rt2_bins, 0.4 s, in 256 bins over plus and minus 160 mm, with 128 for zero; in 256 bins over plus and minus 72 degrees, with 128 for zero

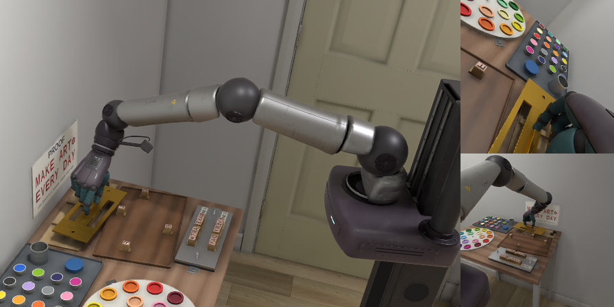R 725 -62 57, 8 -3 -100, 32 95 0, 21, tips 15 22 124, 16 71 125, 6 44 67, -10 40 59, -21 40 54. Base. Camera 533 1216 1005, -9 -86 -51, -99 2 14

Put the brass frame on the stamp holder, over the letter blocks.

0 72 131 132 128 128 131 238 128 128 128 128 128 128 128 128 126 128 128 127 128 129 127 128 128 128
